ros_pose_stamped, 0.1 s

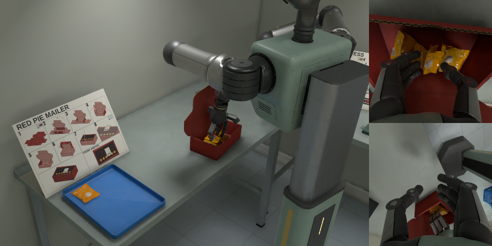R 419 -257 133, -13 10 -99, -97 21 15, 30, tips 0 -25 145, 23 23 147, 0 23 146, -23 23 147. L 435 0 51, 11 5 -99, -37 93 0, 41, tips 0 30 145, 23 -28 146, 0 -29 146, -23 -29 147. Base. Camera -718 1028 1051, 69 -51 -52, -58 -81 2
right_pose: {position: {x: 0.4188, y: -0.2571, z: 0.1335}, orientation: {x: 0.623, y: -0.777, z: -0.081, w: 0.019}}
right_gripper: {position: 0.0301}
right_thumb: {thumb_x: 0.0000, thumb_y: -0.0251, thumb_z: 0.1450}
right_index: {index_x: 0.0230, index_y: 0.0231, index_z: 0.1467}
right_middle: {middle_x: 0.0000, middle_y: 0.0227, middle_z: 0.1465}
right_ring: {ring_x: -0.0230, ring_y: 0.0229, ring_z: 0.1469}
left_pose: {position: {x: 0.4348, y: 0.0000, z: 0.0508}, orientation: {x: -0.187, y: 0.980, z: 0.012, w: 0.059}}
left_gripper: {position: 0.0414}
left_thumb: {thumb_x: 0.0000, thumb_y: 0.0305, thumb_z: 0.1448}
left_index: {index_x: 0.0230, index_y: -0.0284, index_z: 0.1463}
left_middle: {middle_x: 0.0000, middle_y: -0.0286, middle_z: 0.1465}
left_ring: {ring_x: -0.0230, ring_y: -0.0287, ring_z: 0.1466}
base: {forward: 0.0000, left: 0.0000, turn_left: 0.000}

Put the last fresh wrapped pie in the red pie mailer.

right_pose: {position: {x: 0.4187, y: -0.2572, z: 0.1335}, orientation: {x: 0.623, y: -0.778, z: -0.081, w: 0.020}}
right_thumb: {thumb_x: 0.0000, thumb_y: -0.0257, thumb_z: 0.1452}
right_middle: {middle_x: 0.0000, middle_y: 0.0229, middle_z: 0.1468}
right_ring: {ring_x: -0.0230, ring_y: 0.0224, ring_z: 0.1465}
left_pose: {position: {x: 0.4336, y: -0.0007, z: 0.0670}, orientation: {x: -0.188, y: 0.980, z: 0.011, w: 0.060}}
left_gripper: {position: 0.0419}
left_thumb: {thumb_x: 0.0000, thumb_y: 0.0310, thumb_z: 0.1450}
left_index: {index_x: 0.0230, index_y: -0.0287, index_z: 0.1464}
left_middle: {middle_x: 0.0000, middle_y: -0.0287, middle_z: 0.1464}
left_ring: {ring_x: -0.0230, ring_y: -0.0291, ring_z: 0.1467}
base: {forward: 0.0001, left: 0.0000, turn_left: 0.000}
